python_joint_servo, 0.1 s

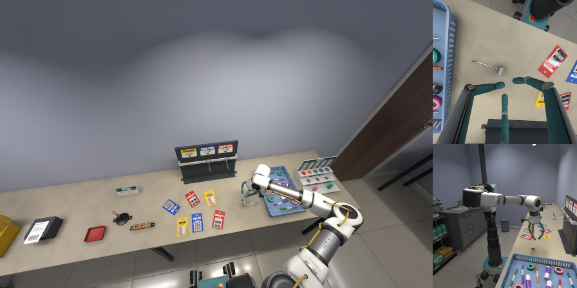R joints 88 68 -98 120 89 -71 -24, 501 -280 100, 4 19 -98, 25 95 19, 27, tips 0 -7 200, 24 14 200, -23 13 200. Torso joints 413. Base. Camera 65 -23 1100, 69 -10 -72, -15 -99 -1
arm.servo_j([1.539, 1.191, -1.713, 2.097, 1.546, -1.248, -0.417])
arm.gripper.move(0.027)
arm.move_thumb(0.000, -0.007, 0.200)
arm.move_index(0.024, 0.014, 0.200)
arm.move_middle(-0.023, 0.013, 0.200)
torso.move(0.413)
base.move(0.000, 0.000, 0.000)

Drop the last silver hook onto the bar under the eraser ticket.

arm.servo_j([1.502, 1.225, -1.751, 2.098, 1.522, -1.191, -0.567])
arm.move_thumb(0.000, -0.006, 0.200)
arm.move_index(0.023, 0.014, 0.200)
torso.move(0.411)
